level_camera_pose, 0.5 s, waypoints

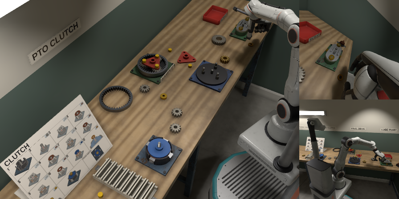R 620 1186 1629, 2 100 1, 66 -2 75, 27, tips 23 32 155, 23 100 157, 9 61 105, -14 57 94, -30 56 84. Base. Camera 1275, 0 73 68, 100 0 0
R655796657502600501566498575027t500500500i500500500m500500500r500500500l500500500 B500500500

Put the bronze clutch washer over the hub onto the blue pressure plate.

R657810661502600502566497575028i501500500l500500499
